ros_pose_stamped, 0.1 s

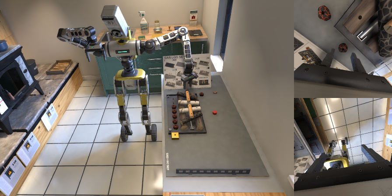R 303 -157 431, 0 0 -100, 0 -100 0, 110. L 191 532 79, 0 0 -100, 50 -86 0, 51. Base. Camera 1615 348 1037, -80 -10 -60, -6 99 -9
right_pose: {position: {x: 0.3035, y: -0.1574, z: 0.4314}, orientation: {x: -1.000, y: 0.000, z: 0.000, w: 0.000}}
right_gripper: {position: 0.1100}
left_pose: {position: {x: 0.1914, y: 0.5317, z: 0.0787}, orientation: {x: 0.965, y: 0.261, z: 0.000, w: 0.001}}
left_gripper: {position: 0.0512}
base: {forward: 0.0000, left: 0.0000, turn_left: 0.000}

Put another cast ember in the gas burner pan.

left_pose: {position: {x: 0.1916, y: 0.5313, z: 0.0747}, orientation: {x: 0.965, y: 0.263, z: 0.000, w: 0.001}}
base: {forward: 0.0001, left: 0.0000, turn_left: 0.000}
